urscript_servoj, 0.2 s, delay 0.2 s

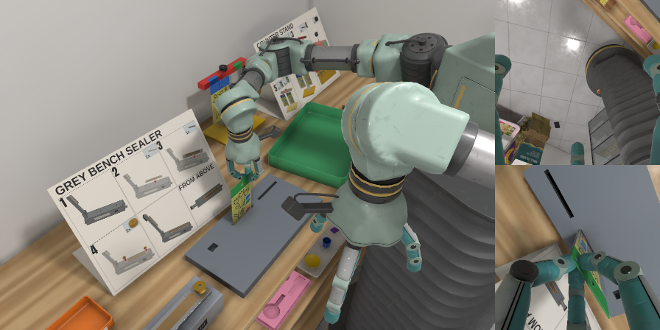R joints 67 61 -69 106 -143 128 125, 425 -370 152, -15 -6 -99, 59 79 -14, 1, tips 0 -9 145, 8 5 146, -7 2 145. L joints 117 22 -97 78 -108 122 -75, 532 108 413, 0 0 -100, 0 -100 0, 142, tips 0 82 147, 71 -41 147, -71 -41 147. Torso joints 418. Base. Camera 823 329 892, -37 -65 -66, -86 51 -1
servoj([1.1713, 1.0617, -1.2000, 1.8547, -2.4977, 2.2379, 2.1770]) # right
rq_move(254) # right
set_thumb([0.000, -0.009, 0.145]) # right
set_index([0.008, 0.005, 0.146]) # right
set_middle([-0.007, 0.002, 0.145]) # right
servoj([2.0419, 0.3761, -1.6864, 1.3622, -1.8905, 2.1291, -1.3127]) # left
rq_move(0) # left
set_thumb([0.000, 0.082, 0.147]) # left
set_index([0.071, -0.041, 0.147]) # left
set_middle([-0.071, -0.041, 0.147]) # left
set_torso([0.418])
set_base([0.000, 0.000, 0.0000])

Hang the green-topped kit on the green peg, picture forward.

servoj([1.2794, 1.1547, -1.2125, 1.9029, -2.4655, 2.3306, 2.0892]) # right
rq_move(255) # right
set_thumb([0.000, -0.003, 0.142]) # right
set_index([-0.003, -0.002, 0.139]) # right
set_middle([0.003, -0.002, 0.139]) # right
servoj([2.0425, 0.3764, -1.6857, 1.3645, -1.8904, 2.1292, -1.3106]) # left
set_base([0.000, 0.000, 0.0002])
